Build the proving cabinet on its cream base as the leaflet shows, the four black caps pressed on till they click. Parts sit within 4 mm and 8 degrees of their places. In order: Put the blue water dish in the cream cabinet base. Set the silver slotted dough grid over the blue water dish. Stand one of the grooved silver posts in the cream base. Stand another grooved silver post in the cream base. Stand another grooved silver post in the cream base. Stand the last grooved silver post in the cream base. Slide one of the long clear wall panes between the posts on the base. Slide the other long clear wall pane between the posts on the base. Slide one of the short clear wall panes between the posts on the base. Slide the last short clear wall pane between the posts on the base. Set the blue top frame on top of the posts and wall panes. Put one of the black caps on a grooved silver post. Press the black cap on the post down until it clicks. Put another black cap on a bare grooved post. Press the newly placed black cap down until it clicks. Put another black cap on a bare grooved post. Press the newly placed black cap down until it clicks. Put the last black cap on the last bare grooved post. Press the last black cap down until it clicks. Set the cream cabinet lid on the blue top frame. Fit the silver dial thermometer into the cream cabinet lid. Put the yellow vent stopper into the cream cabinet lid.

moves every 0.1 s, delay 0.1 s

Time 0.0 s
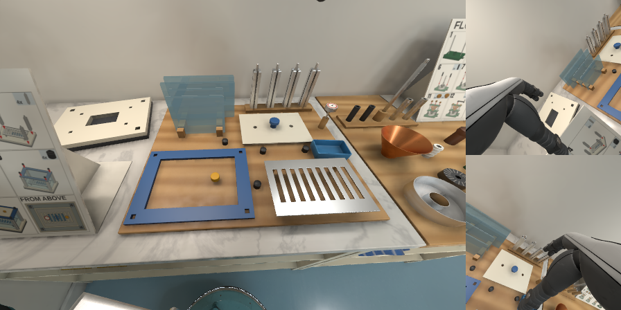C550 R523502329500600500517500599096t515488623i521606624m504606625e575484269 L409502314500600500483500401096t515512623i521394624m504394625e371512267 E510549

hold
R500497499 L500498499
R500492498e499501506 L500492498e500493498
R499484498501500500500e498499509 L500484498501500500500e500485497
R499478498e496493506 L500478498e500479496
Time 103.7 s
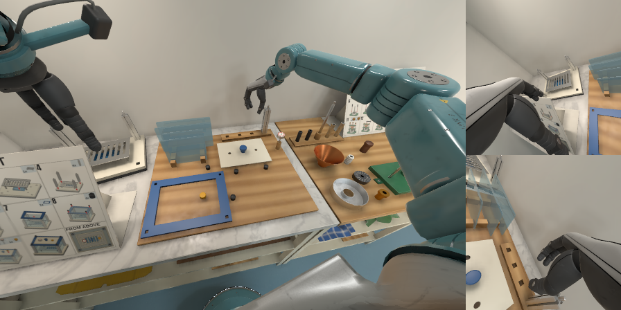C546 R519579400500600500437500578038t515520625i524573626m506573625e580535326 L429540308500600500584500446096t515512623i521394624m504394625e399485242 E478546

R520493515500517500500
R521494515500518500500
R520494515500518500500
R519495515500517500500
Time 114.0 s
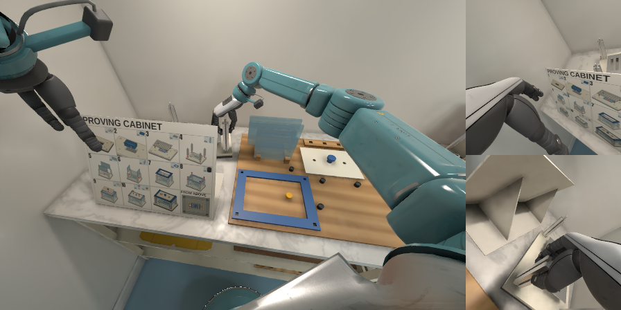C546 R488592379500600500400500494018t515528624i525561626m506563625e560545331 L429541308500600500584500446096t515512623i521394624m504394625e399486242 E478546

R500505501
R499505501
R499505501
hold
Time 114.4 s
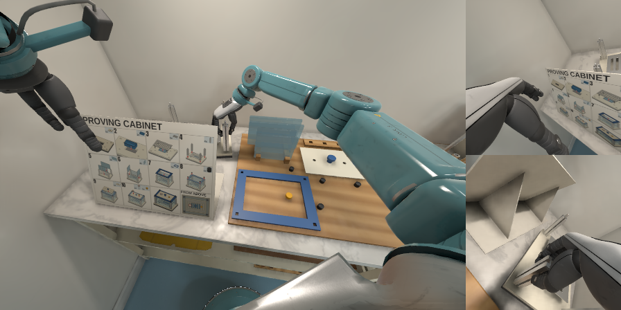C546 R488595379500600500400500494018t515528624i525561626m506563625e559546331 L429541308500600500584500446096t515512623i521394624m504394625e399486242 E478546

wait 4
R501500500
hold
hold
hold
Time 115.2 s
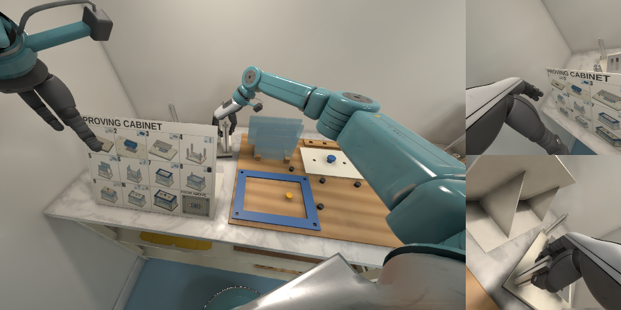C546 R488595379500600500400500494019t515528624i525562626m506563625e559547331 L429541308500600500584500446096t515512623i521394624m504394625e399486242 E478546

Rt501509498i499494498m500497499
Rt500502500i500499500m500499500
Rt500499500i500501500m500501500
Rt500499500i500502500m500502500
Rt500498500i500502500m500502500
Rt500498500i500502500m500503500
Rt500493500i500509500m500507500
Rt501495500i499509499
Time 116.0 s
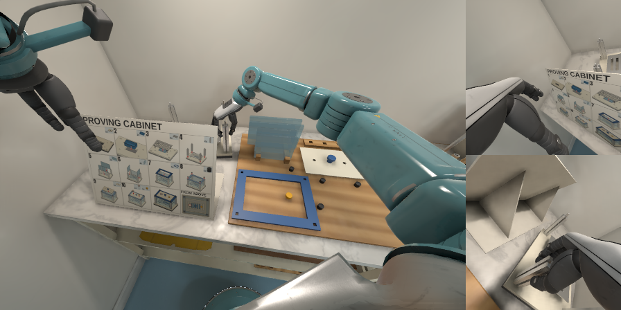C546 R488595379500600500400500494025t514525625i525565626m506566625e559547331 L429541308500600500584500446096t515512623i521394624m504394625e399486242 E478546

Rt501497500i499506499
Rm500502500
hold
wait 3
R500496500
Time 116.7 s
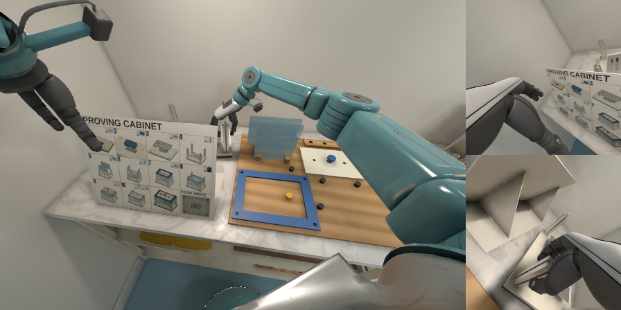C546 R488595379500600500400500494036t515521625i524572625m506572625e559547331 L429541308500600500584500446096t515512623i521394624m504394625e399486242 E478546

R500485500
R500472500
R500460500
R503456501500502500500
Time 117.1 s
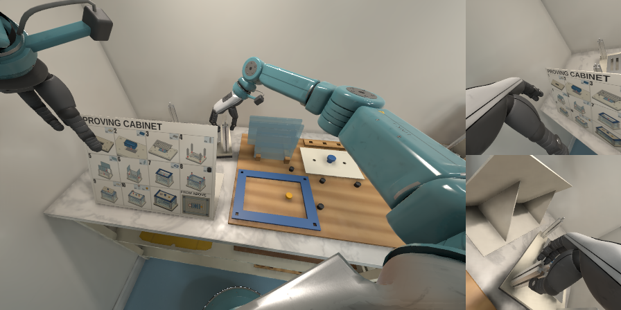C546 R488587379500600500400500494036t515521625i524572625m506572625e559544331 L429541308500600500584500446096t515512623i521394624m504394625e399486242 E478546

R509463503500508500500e511480499
R514476505500513500500t500506500i500496500m500496500e519485498
R518490507500517500500t500511500i500491500m500490500e524493496
R519500508500518500500t500511500i500489500m500489500e525498495
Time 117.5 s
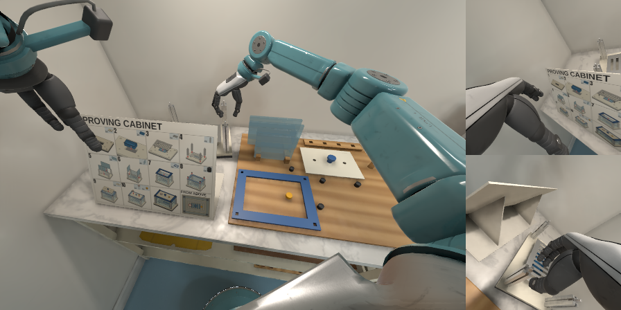C546 R493573381500600500400500508031t515524625i524570625m506570625e563536331 L429541308500600500584500446096t515512623i521394624m504394625e399485242 E478546

R520503508500518501500t500504499i500498500m500498499
R520504507500518501500i500499500m500499500
R520504508499519500500t500500499
R520504508499519500500t500506499i499496499m500496499
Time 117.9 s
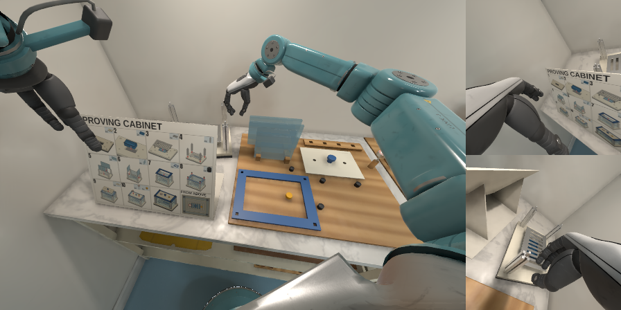C546 R501575384500600500406500534018t515530624i524564625m506564625e574536329 L429541308500600500584500446096t515512623i521394624m504394625e399486242 E478546

R520504508500518500500t501511498i499494499m500494498
R520504507501518500500t500498501i500500501m500499500
R520504507500519500500t500496501i501502501m500502501
R520504508500519500500t500501500i500499500m500499500
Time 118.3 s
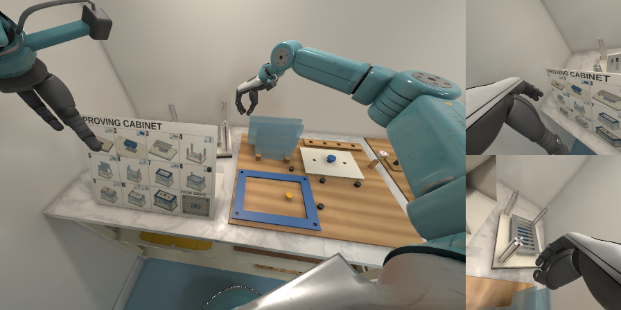C546 R510576388500600500419500559010t516535623i523561625m506560624e581535326 L429541308500600500584500446096t515512623i521394624m504394625e399486242 E478546

R520504508500518500500t500499500i500499499m500501500e512495494
R520504508500518500500t500504499i500496499m500498499
R520504508500519500500t500508498i499495499m500496499
R520505507500519500500t501512496i499494498m500494498
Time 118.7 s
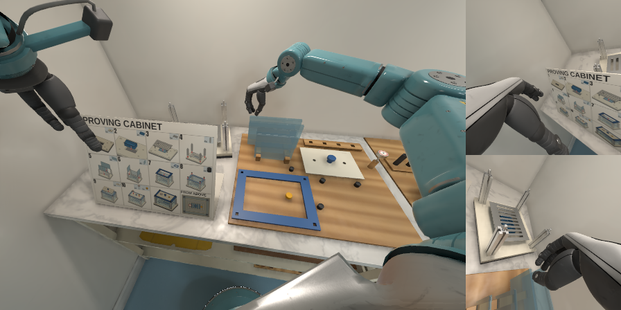C546 R518578391500600500438500579009t516535623i524559625m506560624e586534324 L429541308500600500584500446096t515512623i521394624m504394625e399486242 E478546

R520504507500518500500t501509497
R520504508500518500500t499492503i501504502m500504502
R520504508500519500500i501505502
R519504508500519499500
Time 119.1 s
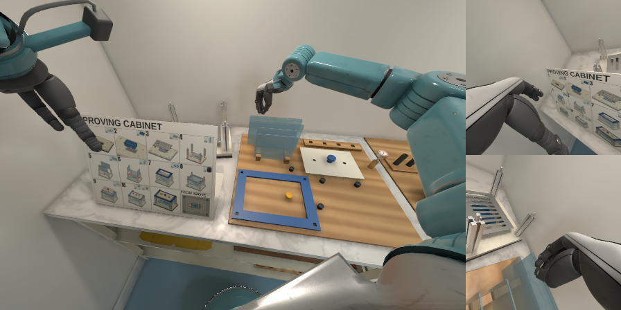C546 R527580394499600500462500593003t516539623i523558625m506558624e590534322 L429541308500600500584500446096t515512623i521394624m504394625e399486242 E478546

R519504508500518499500
R520505507500518500500
R520506507500518500500
R518506507500517500500e500499500
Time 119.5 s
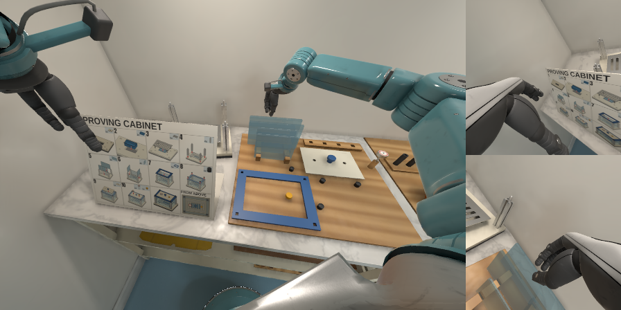C546 R535582398499600500489500599011t515534625i524560625m506560625e591535322 L429541308500600500584500446096t515512623i521394624m504394625e399486242 E478546

R515505506500515500500e498496501
R513504505500512499500e498499501
R510504504500509499500
R507505503500506500500
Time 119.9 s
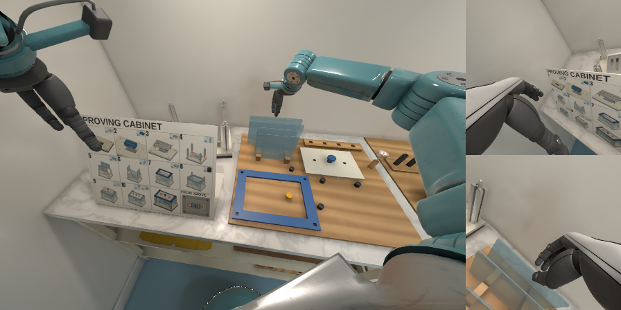C546 R542584400500600500509500600011t515534625i524560625m506560625e590534322 L429540308500600500584500446096t515512623i521394624m504394625e399485242 E478546

R503502502500503500500
hold
hold
R500510500
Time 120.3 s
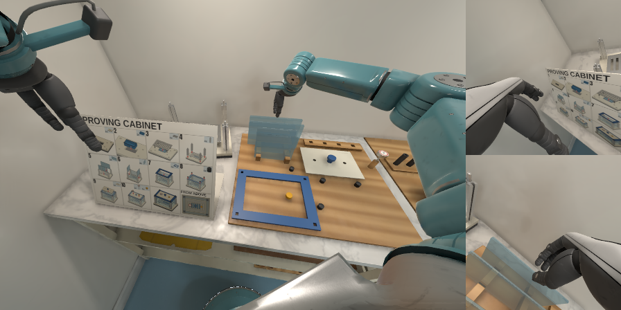C546 R543585401500600500513500599011t515534625i524560625m506560625e590535322 L429541308500600500584500446096t515512623i521394624m504394625e399486242 E478546

R500520501t500504500i500498500m500497500
R500522501t500506500i500495500m500495500
R499517501501500500500t500506500m500495500
R500510500t500506500i500495500m500495500
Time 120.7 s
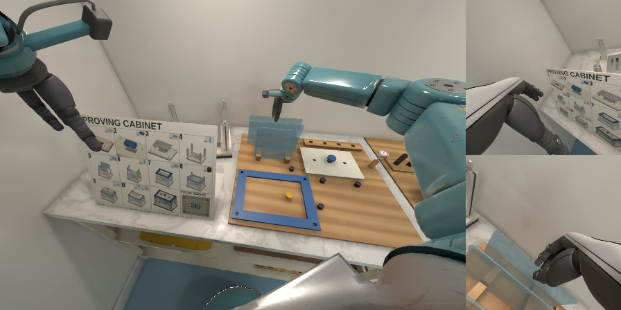C546 R543592401500600500513500599004t515538625i524557625m506557625e589537322 L429541308500600500584500446096t515512623i521394624m504394625e399486242 E478546

Rt500502500i500495500m500495500
Rt501505498i500498499m500499499
Rt501511496i499497498m500497498
R500501500t502518493i498495497m500495496
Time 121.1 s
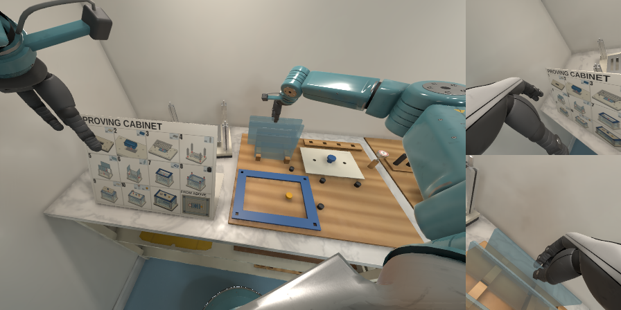C546 R543593401500600501513499599001t515539625i524554626m506555626e589538322 L429541308500600500584500446096t515512623i521394624m504394625e399486242 E478546

Ri498493497m499493496
R500498500i498492497
R500487500
R500473500
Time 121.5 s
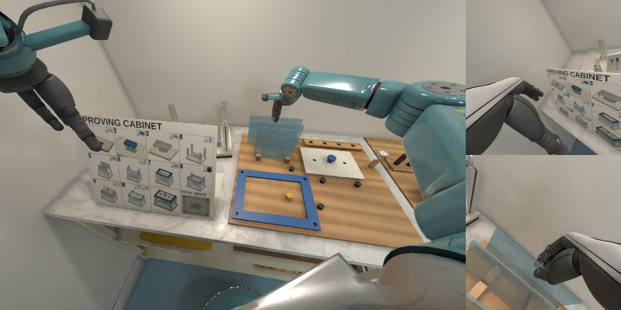C546 R543593401500600500513500599000t515541624i524555625m506555625e589538322 L429541308500600500584500446096t515512623i521394624m504394625e399486242 E478546

R499459500e500483499
R499449500e498478499
R500444500
R500444500
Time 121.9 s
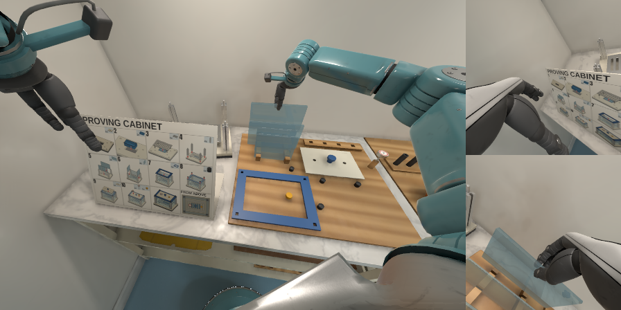C546 R543575401500600501513499599000t515541624i524555625m506555625e589532322 L429541308500600500584500446096t515512623i521394624m504394625e399486242 E478546

R500451500
R500457500
R500466500
R500474500
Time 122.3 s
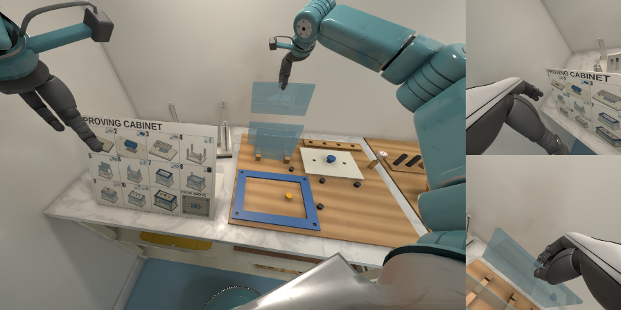C546 R543555401500600501513499599000t515541624i524555625m506555625e587525322 L429541308500600500584500446096t515512623i521394624m504394625e399486242 E478546

R500486500
R499495500
hold
hold
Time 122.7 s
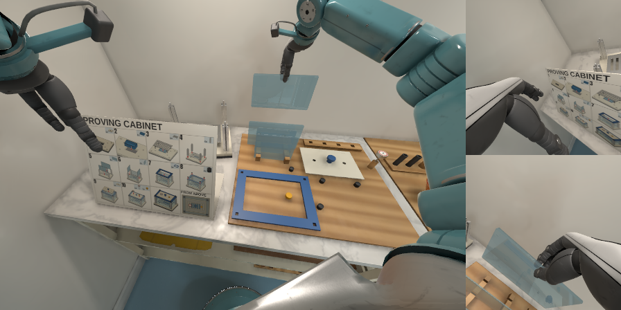C546 R543550401500600500513500599000t515541624i524555625m506555625e585523323 L429541308500600500584500446096t515512623i521394624m504394625e399486242 E478546

B500500501
B503504509
B509511524
B515519541
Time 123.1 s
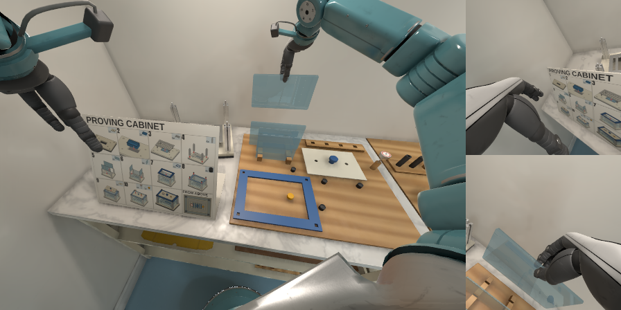C546 R542550401500600501513499599000t515541624i524555625m506555625e586523322 L429541308499600500584501446096t515512623i521394624m504394625e399486243 E478546

B520525554
B523529562
B523531564
R501499499 B522530562
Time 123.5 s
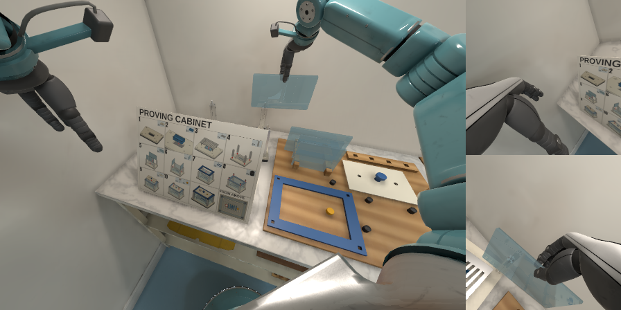C546 R542550401500600500513500599000t515541624i524555625m506555625e590523320 L429541308500600500584500446096t515512623i521394624m504394625e402486244 E478546

B519526555
B515520543
B510512528
B504505512
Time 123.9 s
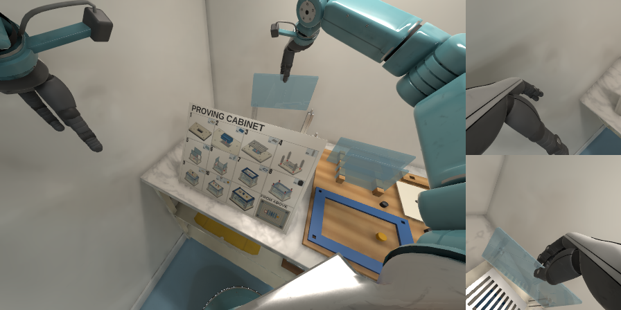C546 R543550401500600500513500599000t515541624i524555625m506555625e588522321 L429541308500600500584500446096t515512623i521394624m504394625e401486243 E478546

hold
hold
hold
hold
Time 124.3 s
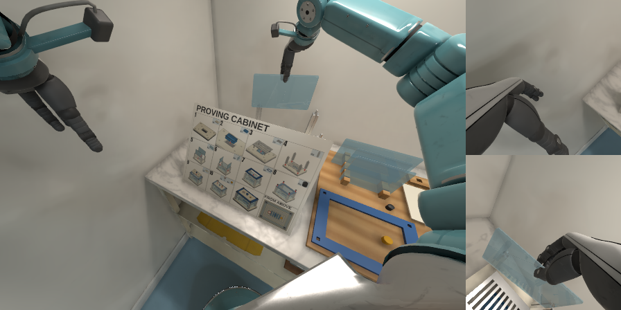C546 R543550401500600501513499599000t515541624i524555625m506555625e585523323 L429541308500600500584500446096t515512623i521394624m504394625e399486243 E478546

hold
hold
hold
R508495505500503500500
R517491511500505500500
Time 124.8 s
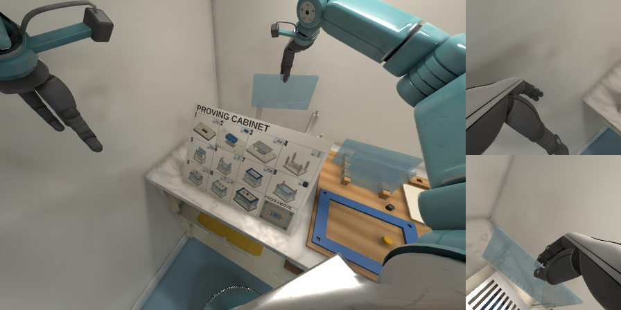C546 R543550401500600501513499599000t515541624i524555625m506555625e585523323 L429541308500600500584500446096t515512623i521394624m504394625e399486242 E478546

R526488517500508500500
R529490519500509500500
R521502514500507500500t501515494m500493497
R512516508
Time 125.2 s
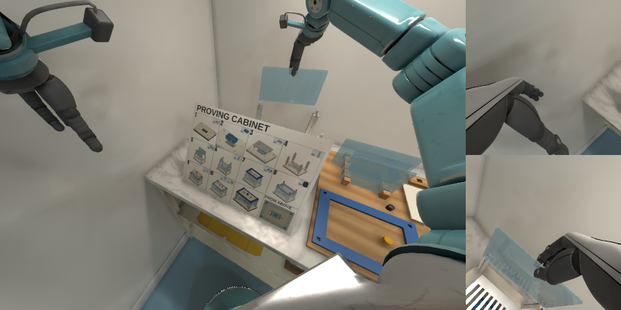C546 R552546408500600500523500597000t515541624i524555625m506555625e582521324 L429541308500600500584500446096t515512623i521394624m504394625e399486242 E478546

R505521503
R502517501
R500509500500501500500
hold
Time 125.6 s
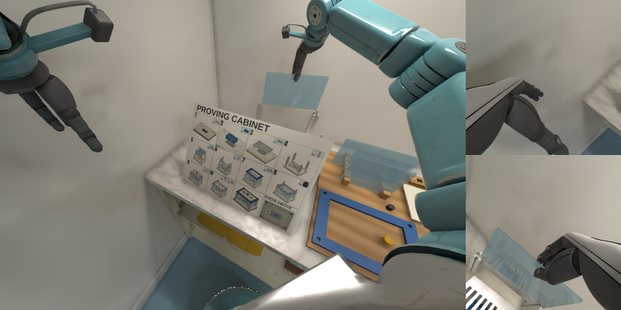C546 R556554410500600500526500597000t515541624i524555625m506555625e583524324 L429541308500600500584500446096t515512623i521394624m504394625e399486242 E478546

hold
hold
R500501499503500499500
R500502499506501499500
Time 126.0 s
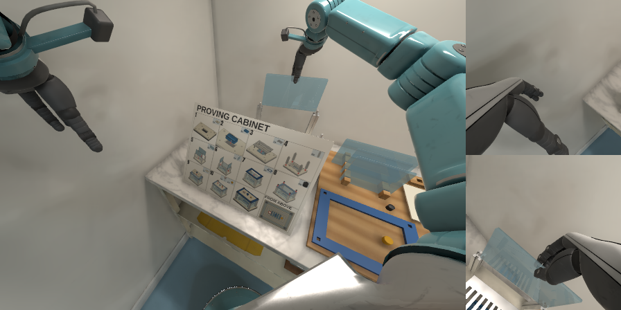C546 R556554410500600500527500596000t515541624i524555625m506555625e583525324 L429541308500600500584500446096t515512623i521394624m504394625e399486242 E478546

R500503499505501499500
R500502500
R500501500
hold
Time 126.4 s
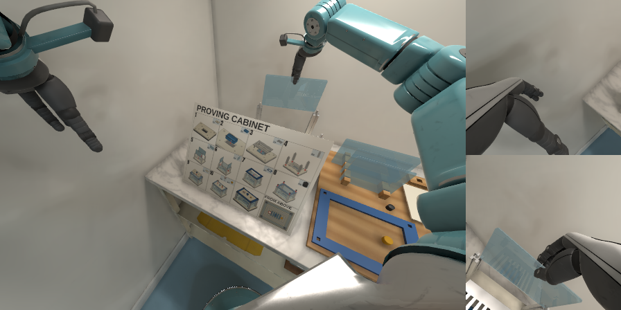C546 R555555410501600506528494596000t515541624i524555625m506555625e586526323 L429541308500600500584500446096t515512623i521394624m504394625e399486242 E478546

hold
R500500500
hold
hold
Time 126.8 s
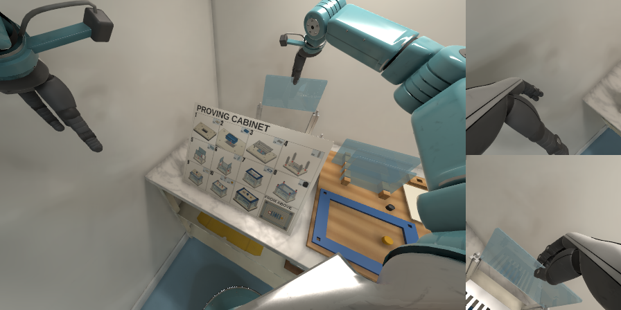C546 R556556410501600506528494596000t515541624i524555625m506555625e586526323 L429541308500600500584500446096t515512623i521394624m504394625e399486242 E478546

R500501500499499500500
R500502500
R500502500
R500503500
